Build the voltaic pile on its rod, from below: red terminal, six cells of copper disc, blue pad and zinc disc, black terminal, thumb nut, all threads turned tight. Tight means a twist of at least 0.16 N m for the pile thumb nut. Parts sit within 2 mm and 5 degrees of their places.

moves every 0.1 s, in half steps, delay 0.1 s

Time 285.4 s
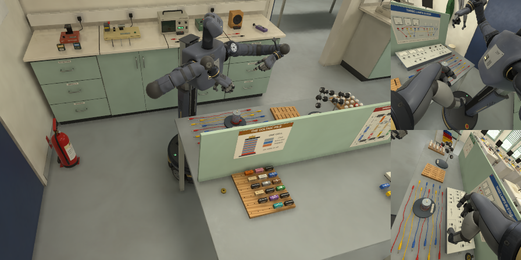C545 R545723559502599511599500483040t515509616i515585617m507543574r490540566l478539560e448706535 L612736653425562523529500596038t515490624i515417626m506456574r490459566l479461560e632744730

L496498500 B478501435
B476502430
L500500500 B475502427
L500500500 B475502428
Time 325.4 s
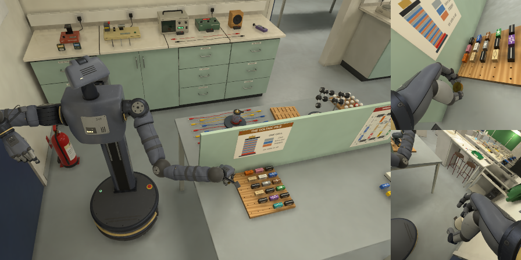C545 R335720428515598514567500426040t515509616i515585617m507543574r490540566l478539559e245709467 L551781446511599509445514417021t515473624i524438626m506436625r490458556l478458551e465769453

L510390501515508482500
L508390502515506482500
L506390506515506482500
L502390508515508482500
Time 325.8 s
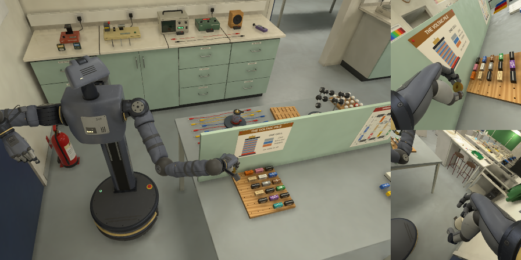C545 R335720428515598514567500426040t515509616i515585617m507543574r490540566l478539559e245709467 L554757446524595520444530423021t515473624i524438626m506436625r490457556l478458551e469763451

L501390511515508482500
L499390514515506482500
L496392518515506482500
L493394525517508481500
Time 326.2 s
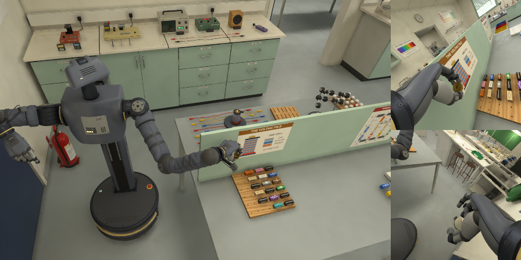C545 R335720428515598514567500426040t515509616i515585617m507543574r490540566l478539559e245709467 L555733449537588528445546430021t515473624i524438626m506436625r490457556l478458551e472758450

L490398531519508480500
L488400539518508479500
L482406549520510478500
L475418562521510477500
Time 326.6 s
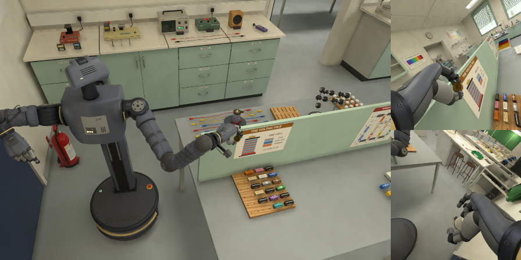C545 R335720427515598514567500426040t515509616i515585617m507543574r490540566l478539559e245709467 L553711457551578536449562440021t515473624i524438626m506436625r490457556l478458551e476754450

L471438578523510476500
L467464592524510473500
L465492600521508477500
L465518600517506481500
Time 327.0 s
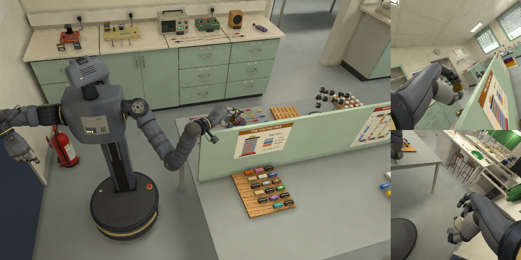C545 R335720427515598514567500426040t515509616i515585617m507543574r490540566l478539559e245709467 L547699474567560543458579456021t515473624i524438626m506436625r490457556l478458551e479762457

L467534601508500489500
L474542600495490498500
L481546598485482506500
L490548597481478511500
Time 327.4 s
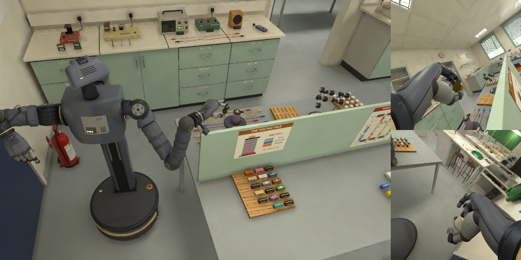C545 R335720428515598514567500426040t515509616i515585617m507543574r490540566l478539559e245709467 L541706496569555546463582456021t515473624i524438626m506436625r490457556l478458551e477776469

L500548598479478512500
L508546599477478513500e516494512
L515546600477478513500e523488512
L520546601477478513500e529484511
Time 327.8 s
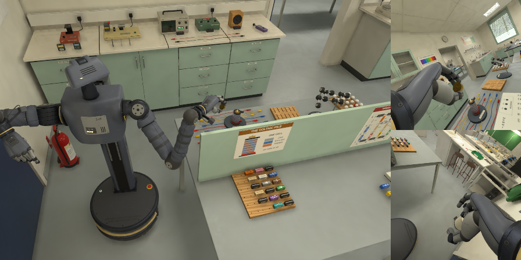C545 R335720427515598514567500426040t515509616i515585617m507543574r490540566l478539559e245709467 L541717517557568546465571439021t515473624i524438626m506436625r490457556l478458551e478777471

L527546597479478512500
L531544595479478512500
L537546594477478513500
L541548594477478513500
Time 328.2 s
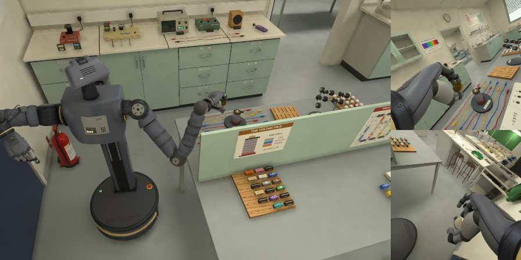C545 R335720427515598514567500426040t515509616i515585617m507543574r490540566l478539559e245709467 L546727538543580542470557423021t515473624i524438626m506436625r490457556l478458551e485773474

L545550592477478513500e547464531
L548550590477478513500
L549552587477478513500
L552556583477476513500
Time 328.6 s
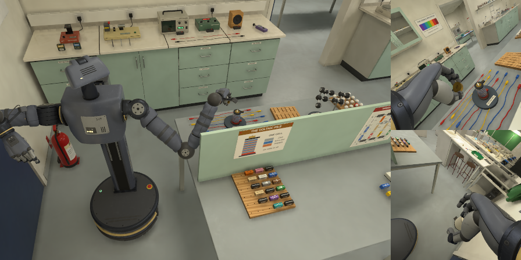C545 R335720428515598514567500426040t515509616i515585617m507543574r490540566l478539559e245709467 L555739557528590533479540411021t515473624i524438626m506436625r490457556l478458551e495764480

L552560581476476514500
L552562576476476514500
L548564569476474514500
L546566561476474514500
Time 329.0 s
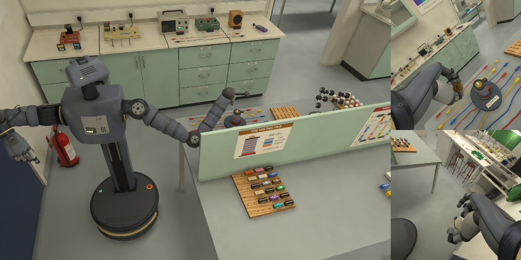C545 R335720428515598514567500426040t515509616i515585617m507543574r490540566l478539559e245709467 L565752574514597520493521402021t515473624i525438626m506436625r490457556l478458551e505753490

L538568552476476514500
L530568541475476512500
L519560526480482509500
L511544512491490505500
